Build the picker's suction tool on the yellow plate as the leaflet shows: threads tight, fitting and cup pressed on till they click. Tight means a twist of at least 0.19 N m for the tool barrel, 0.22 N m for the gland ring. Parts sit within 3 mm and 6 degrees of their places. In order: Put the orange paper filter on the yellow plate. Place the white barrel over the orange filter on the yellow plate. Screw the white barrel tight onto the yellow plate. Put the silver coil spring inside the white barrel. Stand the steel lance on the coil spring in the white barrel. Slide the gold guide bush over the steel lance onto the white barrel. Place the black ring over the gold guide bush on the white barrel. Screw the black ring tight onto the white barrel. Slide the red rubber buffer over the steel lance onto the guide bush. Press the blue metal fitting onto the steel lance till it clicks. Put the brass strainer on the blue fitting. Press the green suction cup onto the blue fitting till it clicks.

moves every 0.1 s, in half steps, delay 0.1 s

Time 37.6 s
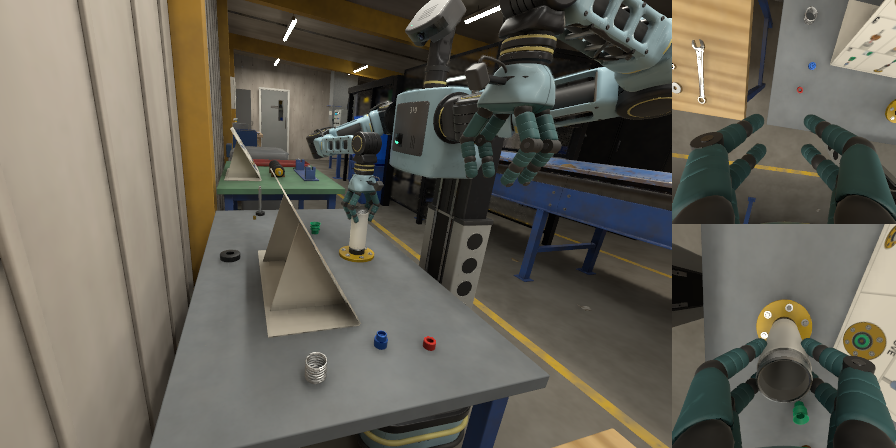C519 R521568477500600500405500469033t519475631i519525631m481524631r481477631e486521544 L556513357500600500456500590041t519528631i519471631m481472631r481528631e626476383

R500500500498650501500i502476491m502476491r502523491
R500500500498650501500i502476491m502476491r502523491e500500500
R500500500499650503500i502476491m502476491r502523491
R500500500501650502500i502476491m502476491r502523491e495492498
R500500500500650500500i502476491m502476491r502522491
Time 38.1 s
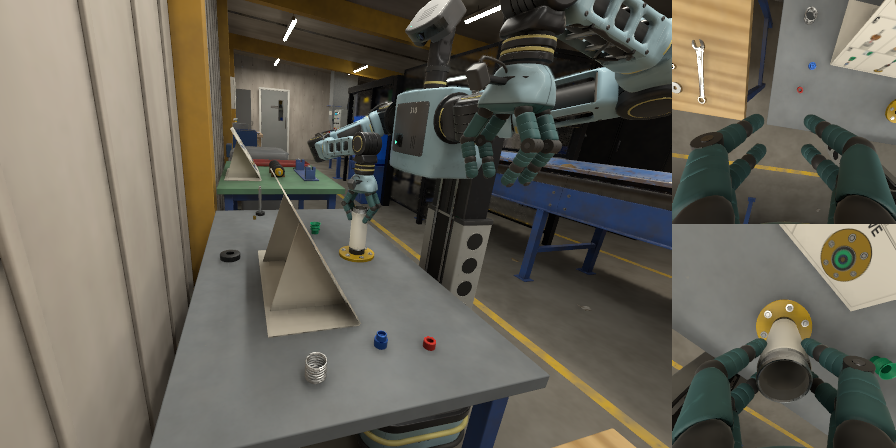C519 R521568477500600500424500566033t519475631i519525631m481524631r481477631e486523544 L556513357500600500456500590041t519528631i519471631m481472631r481528631e626477383

R498500501498648501500i502476491m502476491r502522491e497494499
R498500501498648501500i502476491m502476491r502522492e500500500
R498500501501650502500i502476491m502476491r502522492e496492497
R498500501500650500500i502476491m502476491r502522492e501498497
R498500501500650500500i502476491m502476491r502522492e503502496
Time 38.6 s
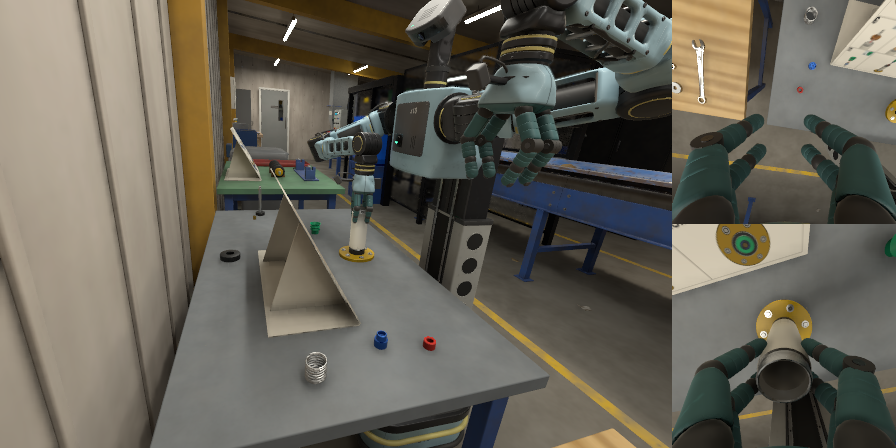C519 R521568476500600500516500599033t519475631i519525631m481524631r481477631e486522544 L556513356500600500456500590041t519528631i519471631m481472631r481528631e626476383

R499500503500650500500i502476491m502476491r502522492e501500497
R499500503501650502500i502476491m502476491r502522492e499500498
R499500503501650502500i502476491m502476491r502522492e496494497
R499500503500648500500i502476491m502476491r502522492
R499500503500648500500i502476491m502476491r502522492e499498498
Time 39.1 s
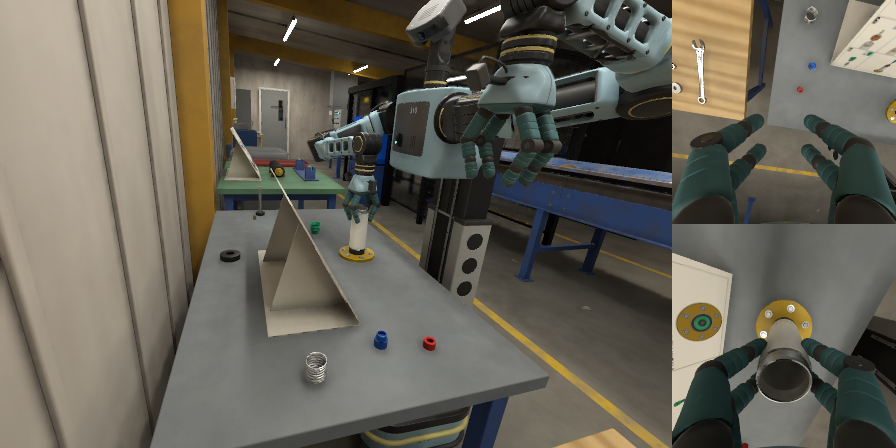C519 R521568476500600500593500538033t519475631i519525631m481524631r481477631e486522544 L556513356500600500456500590041t519528631i519471631m481472631r481528631e626476383

R499500503500650500500i502476491m502476491r502522492
R501500502500650500500i502476491m502476491r502522492
R501500502500640500500i502476491m502476491r502522492e513526500
R501500502500600500500i502476491m502476491r502522492
Ri502476491m502476491r502522492
